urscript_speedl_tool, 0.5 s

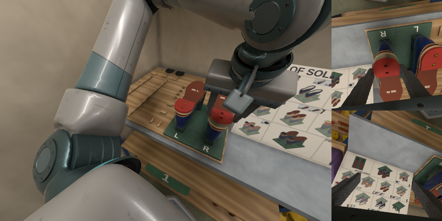R 405 154 31, 14 84 53, -97 0 26, 128. L 170 235 233, 18 92 34, -88 0 48, 64. Base. Camera 412, 0 69 72, 100 0 0

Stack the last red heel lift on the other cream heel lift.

speedl(in_tool([0.000, 0.000, -0.001, 0.00, 0.00, 0.00]), a=5) # right
rq_move(0) # right
speedl(in_tool([-0.005, 0.001, -0.014, 0.00, 0.00, 0.00]), a=5) # left
rq_move(138) # left
set_base([0.000, 0.000, 0.000])
